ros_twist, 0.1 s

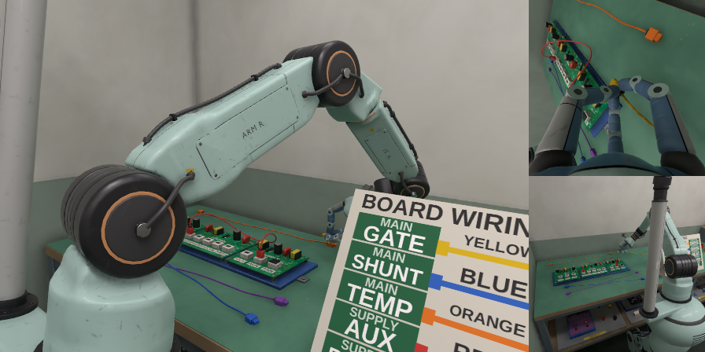R 567 42 74, 3 75 -66, 3 -67 -75, 5, tips 0 -4 139, 14 3 143, -14 2 144. Base. Camera -265 -402 401, 77 61 -19, 63 -78 1

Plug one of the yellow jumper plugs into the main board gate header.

twist: {linear: {x: -0.041, y: 0.228, z: 0.058}, angular: {x: -0.52, y: -0.45, z: 0.54}}
gripper: {position: 0.003}
thumb: {thumb_x: 0.000, thumb_y: -0.001, thumb_z: 0.011}
index: {index_x: 0.009, index_y: 0.003, index_z: 0.011}
middle: {middle_x: -0.001, middle_y: 0.011, middle_z: 0.012}
cmd_vel: {linear: {x: 0.000, y: 0.000}, angular: {z: 0.00}}
